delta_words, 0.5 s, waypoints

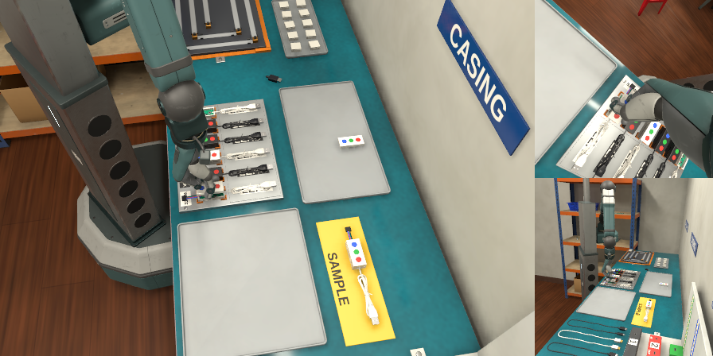R -113 804 542, 60 80 6, -80 60 -8, 0, tips 43 62 110, 21 42 63, 5 46 118. Base. Camera 846, -1 82 57, 100 1 0

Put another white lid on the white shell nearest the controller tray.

R right 1 down 10t497502500i500500501m500500500 B500500500
